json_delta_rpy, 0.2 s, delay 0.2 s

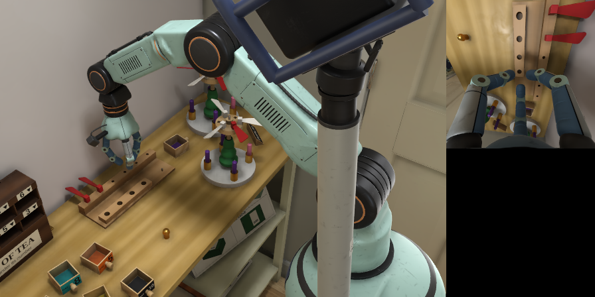R 557 23 904, -11 4 -99, 84 -52 -12, 23, tips 0 -20 146, 17 9 146, -16 10 146. Base. Camera -197 725 1815, 41 -63 -65, -83 -55 1

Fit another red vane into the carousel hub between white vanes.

{"arm": {"position": {"x": 20.2, "y": 23.5, "z": -16.5}, "rotation": {"roll": 0.7, "pitch": -1.1, "yaw": 16.9}}}
